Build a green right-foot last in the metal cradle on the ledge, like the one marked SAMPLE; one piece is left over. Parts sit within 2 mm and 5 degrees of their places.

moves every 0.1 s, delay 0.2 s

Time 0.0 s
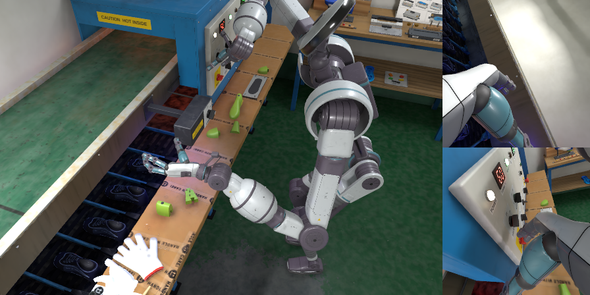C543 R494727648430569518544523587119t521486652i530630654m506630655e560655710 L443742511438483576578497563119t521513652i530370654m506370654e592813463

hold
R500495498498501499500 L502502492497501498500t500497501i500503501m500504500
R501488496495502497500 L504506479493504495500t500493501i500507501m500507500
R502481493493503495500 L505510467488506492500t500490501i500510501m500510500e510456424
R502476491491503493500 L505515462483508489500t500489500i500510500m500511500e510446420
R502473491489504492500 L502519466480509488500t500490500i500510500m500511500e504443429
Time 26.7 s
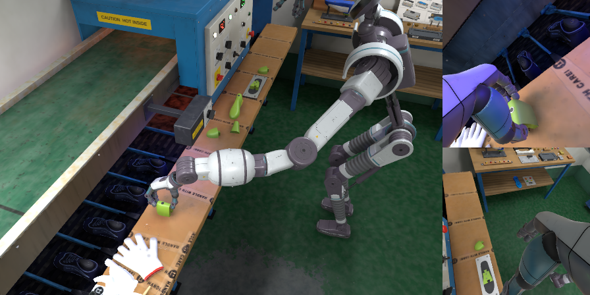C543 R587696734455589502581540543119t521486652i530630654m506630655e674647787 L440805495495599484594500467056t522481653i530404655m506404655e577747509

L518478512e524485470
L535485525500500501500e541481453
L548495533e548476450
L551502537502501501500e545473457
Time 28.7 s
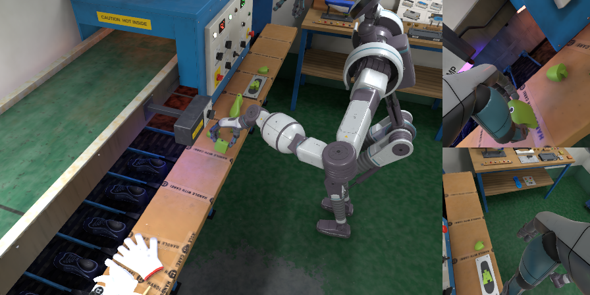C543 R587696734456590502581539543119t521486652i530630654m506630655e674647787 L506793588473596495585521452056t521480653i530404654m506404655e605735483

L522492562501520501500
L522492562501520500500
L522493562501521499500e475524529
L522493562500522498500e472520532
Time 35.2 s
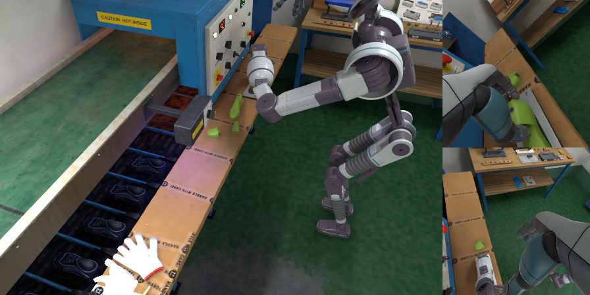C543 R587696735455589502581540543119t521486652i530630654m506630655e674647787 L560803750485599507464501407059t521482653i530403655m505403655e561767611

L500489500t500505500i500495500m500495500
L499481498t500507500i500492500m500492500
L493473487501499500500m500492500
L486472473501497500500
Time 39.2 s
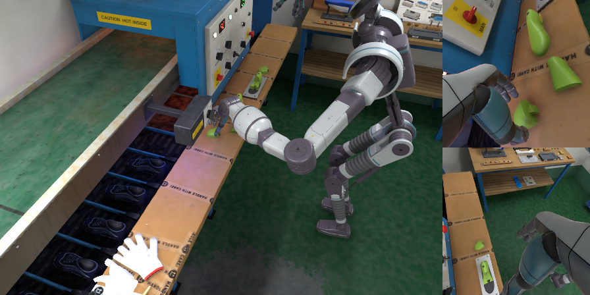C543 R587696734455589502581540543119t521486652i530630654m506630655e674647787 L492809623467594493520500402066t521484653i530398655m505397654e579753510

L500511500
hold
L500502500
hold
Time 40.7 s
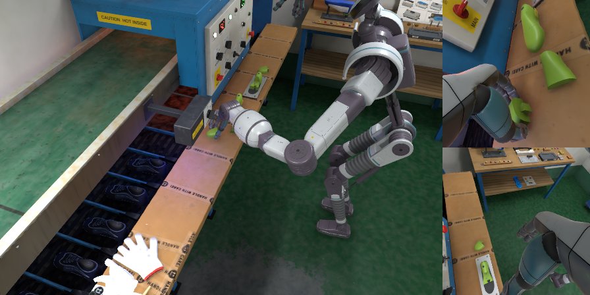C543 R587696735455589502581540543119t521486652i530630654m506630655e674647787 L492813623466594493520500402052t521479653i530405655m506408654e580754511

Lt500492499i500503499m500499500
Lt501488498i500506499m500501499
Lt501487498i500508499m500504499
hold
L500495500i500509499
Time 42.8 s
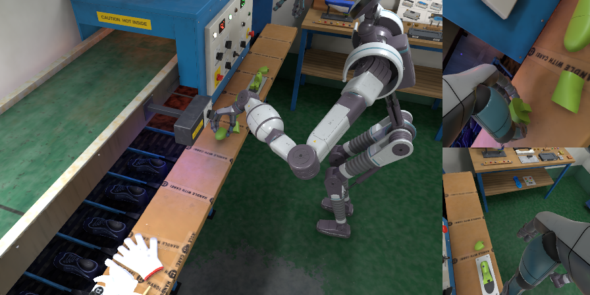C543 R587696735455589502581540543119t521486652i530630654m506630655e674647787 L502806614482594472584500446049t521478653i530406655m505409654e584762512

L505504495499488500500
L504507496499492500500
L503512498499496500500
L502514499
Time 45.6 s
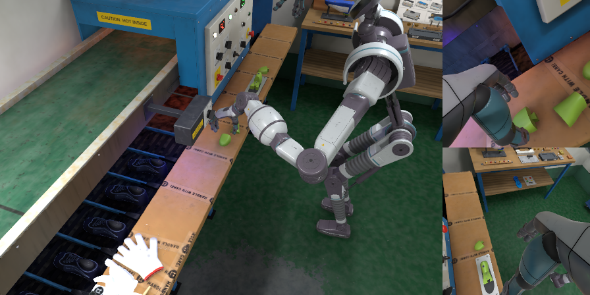C543 R587696734455589502581540543119t521486652i530630654m506630655e674647787 L505799611503600507594500465073t521489653i530395655m505395654e593757501

L500505499504500499500
hold
hold
hold
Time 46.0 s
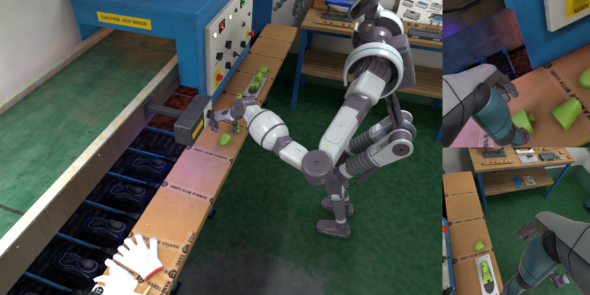C543 R587696734455589502581540543119t521486652i530630654m506630655e674647787 L506799610506598517594501465073t521489653i530395655m505395654e595757498

L500511499t500497500i500503500m501503500
L500521499t500494500i500502500m501501500
L500525500t500498500i500501500m500501500
L499521500500501500500i500501500m500501500
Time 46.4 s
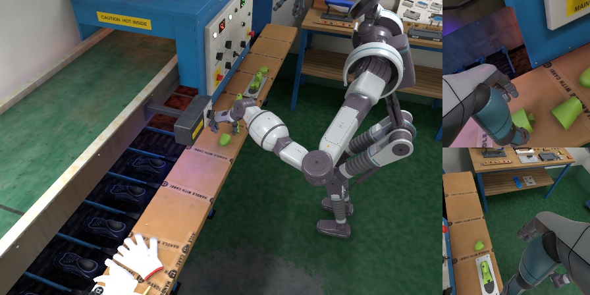C543 R587696735455589502581540543119t521486652i530630654m506630655e674647787 L506804610506598516594500465069t521486653i530397655m506397654e596758499

L500518500
L501515500e501502501
hold
L500502500
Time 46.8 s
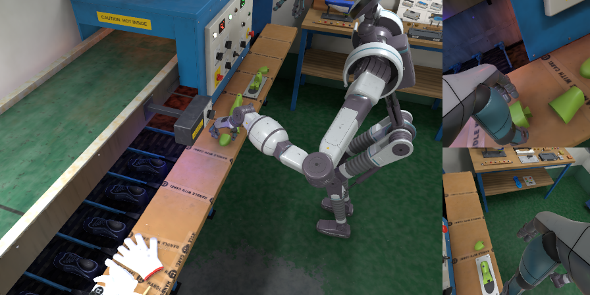C543 R587696735455589502581540543119t521486652i530630654m506630655e674647787 L506812610506598516593500464068t521486653i530398655m506397654e597761499

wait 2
Lt500497500i500503500m500503500
Lt500495500i500505500m500505500
Li500505500m500505500
Lt500496500i500505500m500505500
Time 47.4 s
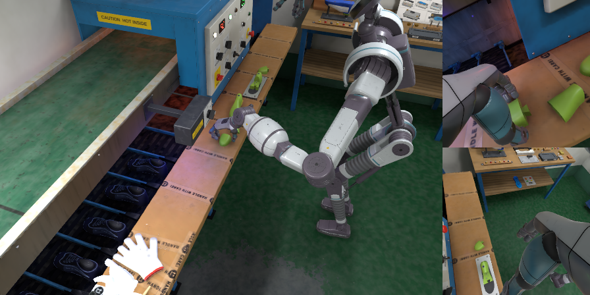C543 R587696735455589502581540543119t521486652i530630654m506630655e674647787 L506812610506598516593500464065t521485653i530400655m506399654e597760499

Lt500496500i500505500m500505500
Li500506500m500505500
Lt500496500i500506500m500505500
Lt500501500i500500499m500505500
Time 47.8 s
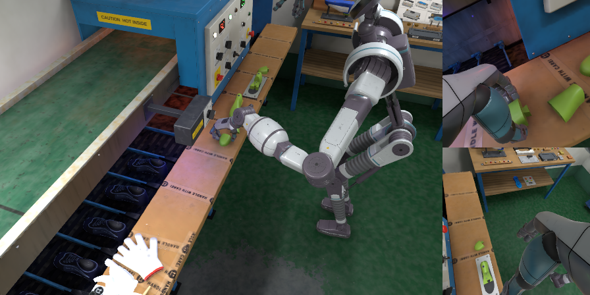C543 R587696734455589502581540543119t521486652i530630654m506630655e674647787 L506812610506598516593500464053t521480653i530406655m506406654e597760499

Li500499500m500505500
Lt500497500i500503500m499500500
Lt501491499i500507499m500500499
Lt501486498i500509498m500501499
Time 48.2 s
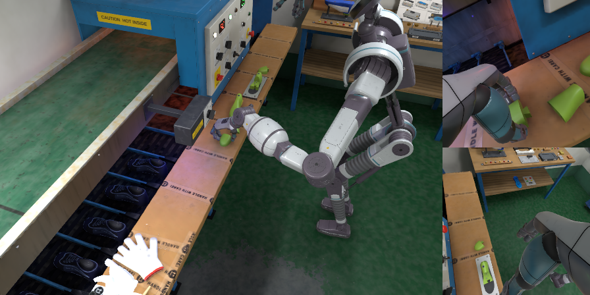C543 R587696734455589502581540543119t521486652i530630654m506630655e674647787 L506812610506598516593500464052t521481653i530407655m506410655e597760499

L500494500m500503499
L500484500t500487498i499509499m500504499
L502472507
L507463519500499501500
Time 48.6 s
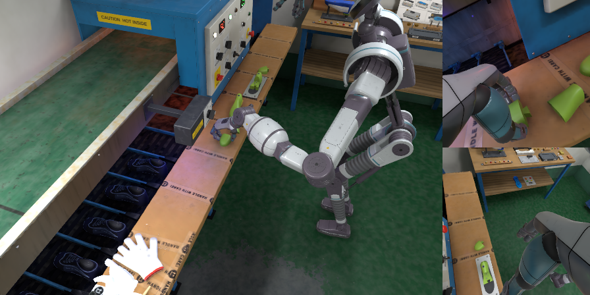C543 R587696734455590502581539543119t521486652i530630654m506630655e674647787 L506811610506598516593500464049t521478653i530408654m506409654e597759499

L513463532501499503500
L517470541502500506500
L520480547503500508500
L522487551504499509500
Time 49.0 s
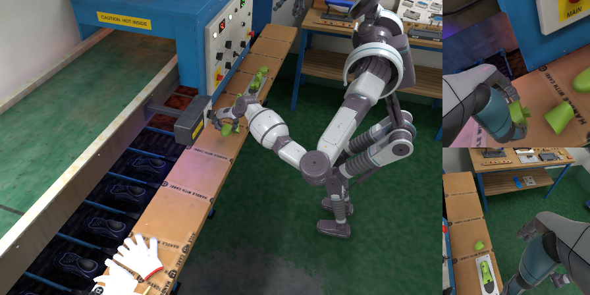C543 R587696734455590502581539543119t521486652i530630654m506630655e674647787 L509797619503598517594504465049t521478653i529409655m506409654e592762504

L522493552504499510500e495532532
L522497553504499511500e497533535
L522498553504499510500e498534540
L523500554503499508500e497534545
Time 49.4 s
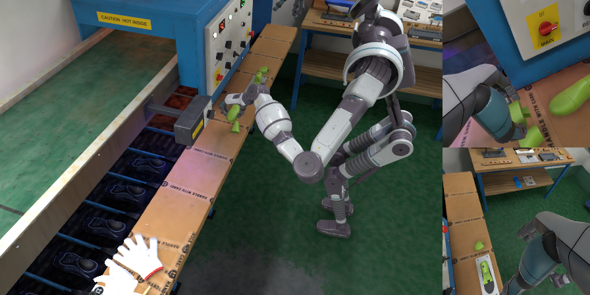C543 R587696734456590502581539543119t521486652i530630654m506630655e674647787 L517791641489597523593518467049t521478653i529409655m506409654e590775517

L522500553502500505500
L521500553501500502500
L520500554500500499500
L520501554498500496500e487516559
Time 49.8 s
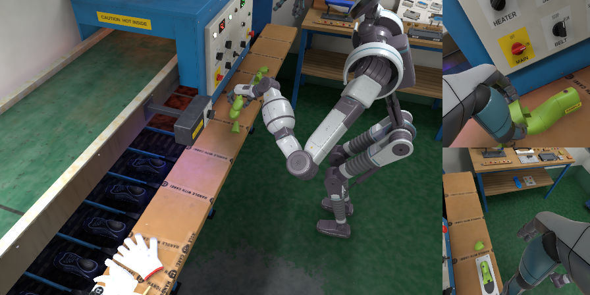C543 R587696734456590502581539543119t521486652i530630654m506630655e674647787 L526791664479594526590529468049t521478653i529409655m506409654e588788537

L519499554497501494500e484509561
L519499554497501492500e485506563
L519501554496501490500e487504565
L518501554496501489500e490500565
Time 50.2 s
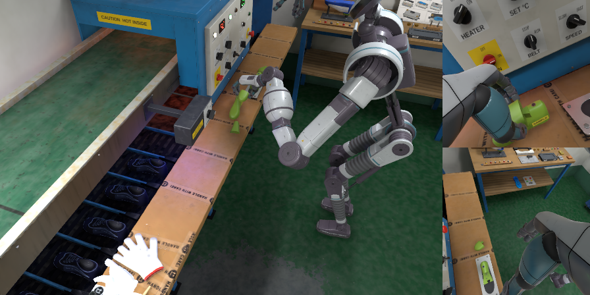C543 R587696734456590502581539543119t521486652i530630654m506630655e674647787 L534791686486596524592522467049t521478653i529409655m506409654e582793563

L518502553496501490500e494498562
L518504551497501491500e497498557
L516507545498501494500e501499547
L513509536499501496500e504500535
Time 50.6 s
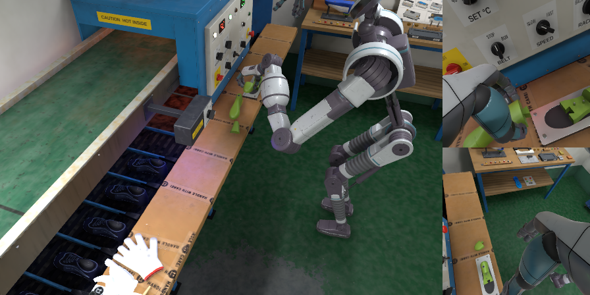C543 R587696735456590502581539543119t521486652i530630654m506630655e674647787 L542792709500598518594506466049t521478653i529409655m506409654e579793589

L510511527499500498500e505501524
L508513519
L505514512
L503514506
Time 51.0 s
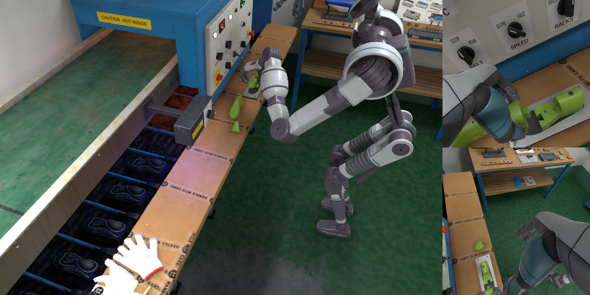C543 R587696735455590502581539543119t521486652i530630654m506630655e674647787 L547796723506599516594500465049t521478653i529409655m506409654e581793601

L501511501
L500505500
hold
hold
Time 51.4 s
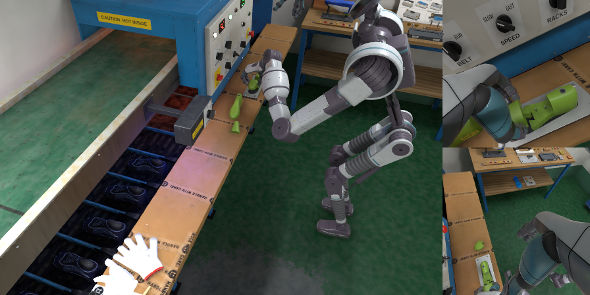C543 R587696735455589502581539543119t521486652i530630654m506630655e674647787 L548802725506599516594500465049t521478653i529409655m506409654e583795601

hold
L501502500
L501504500501499500500
L502506500
L502505500
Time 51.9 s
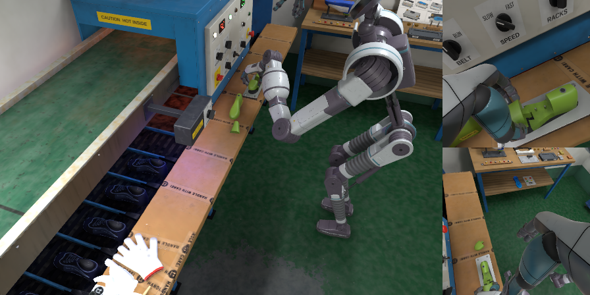C543 R587696735455589502581540543119t521486652i530630654m506630655e674647787 L549802726506598516594500465049t521478653i529409655m506409654e583795601

L501503500501500500500
hold
hold
hold
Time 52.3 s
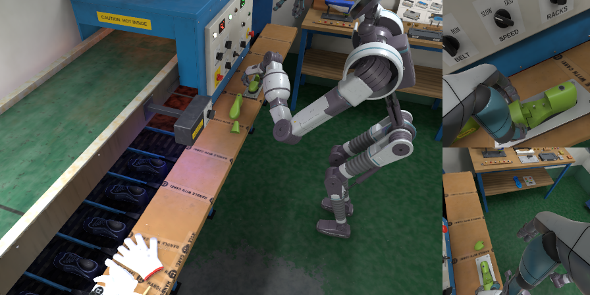C543 R587696735455589502581540543119t521486652i530630654m506630655e674647787 L549804726506598518594501466049t521478653i529409655m506409654e584797600

hold
L500501501
L500503501
L500505500
hold
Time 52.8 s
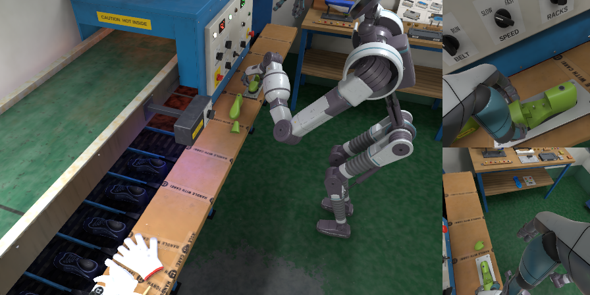C543 R587696735455589502581540543119t521486652i530630654m506630655e674647787 L549805726506598518594501466049t521478653i529409655m506409654e584797600

hold
L500500500
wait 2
L500502500
L501505501
L501507501
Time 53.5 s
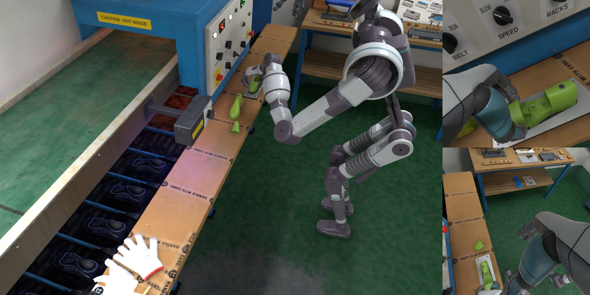C543 R587696735455589502581540543119t521486652i530630654m506630655e674647787 L549806726506598518594501466049t521478653i529409655m506409654e585797600

L501506501
L500506500
L500506500
L500505500e499500498
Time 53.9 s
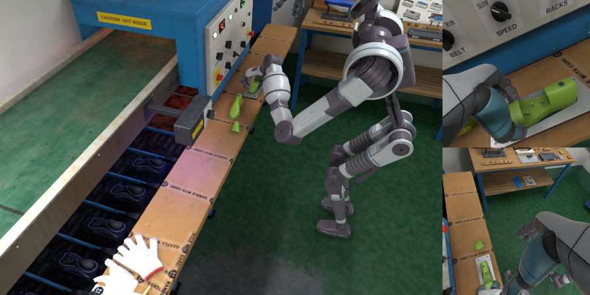C543 R587696734455589502581540543119t521486652i530630654m506630655e674647787 L549808726506598518594501466049t521478653i529409655m506409654e586798600

L500504500e498499498
hold
hold
hold
